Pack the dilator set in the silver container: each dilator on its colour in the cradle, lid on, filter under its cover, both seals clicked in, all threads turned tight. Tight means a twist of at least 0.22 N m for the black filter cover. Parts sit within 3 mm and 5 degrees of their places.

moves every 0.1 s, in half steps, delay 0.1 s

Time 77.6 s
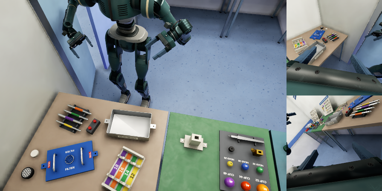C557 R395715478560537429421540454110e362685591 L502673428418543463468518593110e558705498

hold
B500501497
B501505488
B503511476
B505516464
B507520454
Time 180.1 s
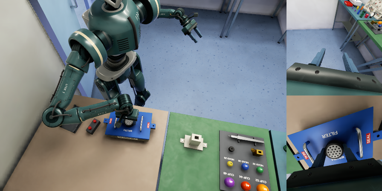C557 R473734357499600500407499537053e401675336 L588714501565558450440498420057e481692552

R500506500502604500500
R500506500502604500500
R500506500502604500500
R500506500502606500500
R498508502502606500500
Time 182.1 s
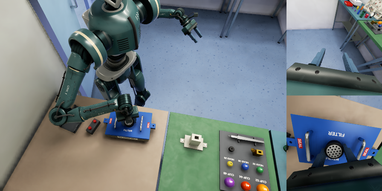C557 R472735357499600500597501524053e399688345 L587714501565558450440498420057e481692552

hold
R500508502502534498500
R500508502502564498500
R500508502500546498500
R502508502500516498500
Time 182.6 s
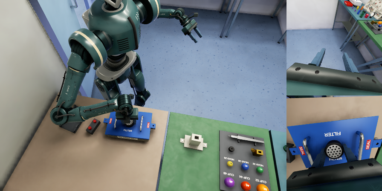C557 R472735357499600500600501494053e399691347 L587714501565558450440498420057e481692552

hold
hold
R502508502500534498500
R502508502502564498500e498508508
R500508502500548498500e496498500
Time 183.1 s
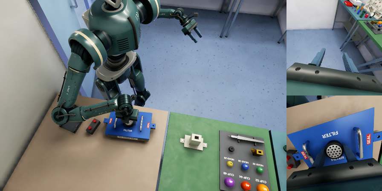C557 R472735357499600501595501470053e399692348 L587714501565558450440498420057e481692552

Re496496500
R500508500500504498500
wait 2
R500504500500502500500
R500502500500500500510
R500500500500500500509
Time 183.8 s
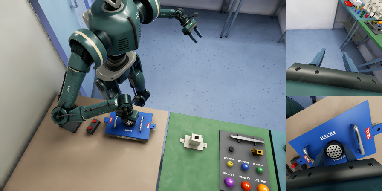C557 R472735357499600501593501464053e399692347 L587714501565558450440498420057e481692552

hold
hold
hold
hold
R500490500e500490492
R500474500e502482484
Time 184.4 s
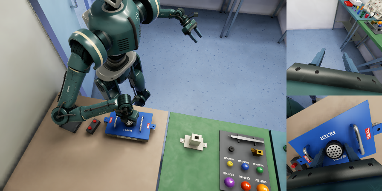C557 R472734357499600501593501464062e399691347 L587714501565558450440499420057e481692552

R496458498500502498500e500478484
R492450498502504498500
R480462496508508494500
R468480492510512490500
R462492490512516488500
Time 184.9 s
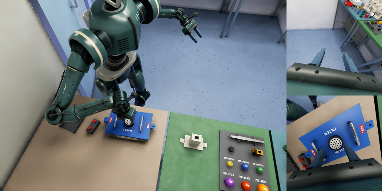C557 R468724356504600505591498458062e393682344 L588714501565558450440498420057e481692552

R462496490512516486500e424458530
R462496490512516486500e430500558
R454496488516520484500e434534592
R444498486518524482500e436542612
R440500488516524482500
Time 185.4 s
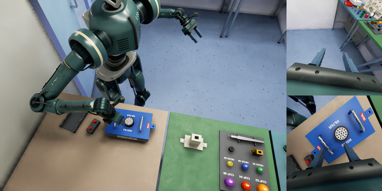C557 R456723353521596517581493442062e373683363 L588714501565558450440498420057e481692552

R442502492516524482471
R446504496518524482500
R446508504518524482500
R448512510518524482500
R450516516518524482500
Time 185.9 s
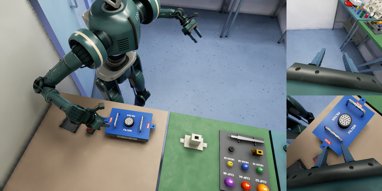C557 R440724353542587525564491423034e366688392 L587714501565558450440498420057e481692552

R450518518518526482500
R450518520518526482500
R450518520516524482500e522520580
R452518518516522482500e530524572
R456516518516522484500e520510554
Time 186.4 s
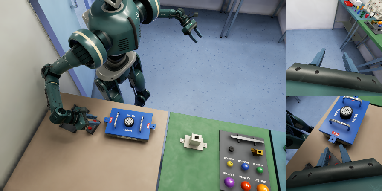C557 R427729359563574526542496410033e369692415 L587714501565558450440498420057e481692552

R460514516516518486500e510498540
R472510510512512490500
R484506506506508494500
hold
hold
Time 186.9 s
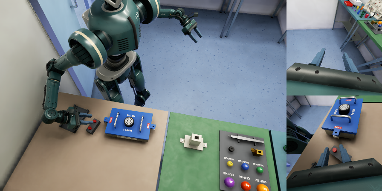C557 R420731361571566524532501405033e371692422 L587714501565558450440498420057e481692552

hold
R500500500
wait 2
R504506502
R510514506502500500500
R516526508
R516536508
